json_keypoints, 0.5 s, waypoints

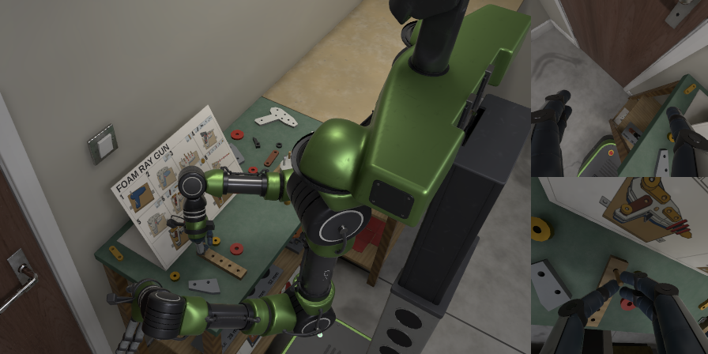R 466 126 56, -1 -21 -98, 50 -85 18, 0, tips 0 -9 145, 12 9 147, -12 7 146. L 421 460 179, 45 21 -87, 61 -78 13, 126, tips 0 75 145, 12 -74 147, -12 -74 147. Base. Camera -132 779 1281, 36 -58 -73, -83 -55 3
{"right": {"points": [466.9, 151.7, 172.8, 460.5, 134.3, 53.8, 470.5, 117.4, 57.4], "thumb": [0.0, -8.6, 145.2], "index": [11.5, 9.4, 146.9], "middle": [-11.5, 6.5, 145.6]}, "left": {"points": [366.9, 434.8, 283.7, 465.3, 402.5, 188.8, 376.4, 516.9, 170.1], "thumb": [0.0, 75.2, 145.4], "index": [11.5, -74.0, 146.6], "middle": [-11.5, -74.1, 146.5]}, "base": [0.0, 0.0, 0.000]}

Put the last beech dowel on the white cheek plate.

{"right": {"points": [467.3, 152.1, 194.7, 460.8, 134.6, 75.7, 470.9, 117.7, 79.3], "thumb": [0.0, -5.4, 144.0], "index": [11.5, 4.6, 145.0], "middle": [-11.5, 6.7, 145.6]}, "left": {"points": [366.9, 435.0, 283.5, 465.4, 402.7, 188.6, 376.5, 517.1, 170.0], "index": [11.5, -74.1, 146.5]}, "base": [0.1, 0.1, 0.000]}
